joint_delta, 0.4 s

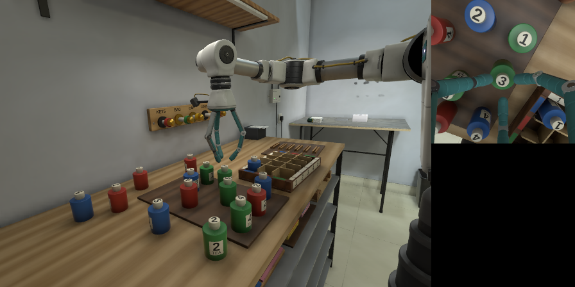R joints 94 8 -82 82 -93 97 -16, 507 120 110, 0 0 -100, 0 -100 0, 34, tips 0 -23 199, 20 12 200, -20 11 199. Torso joints 277. Base. Camera 104 604 303, 65 -72 -23, -75 -66 -5

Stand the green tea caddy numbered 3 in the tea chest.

R479502486502482480499491t500504500i496497500m504498500 B500500500
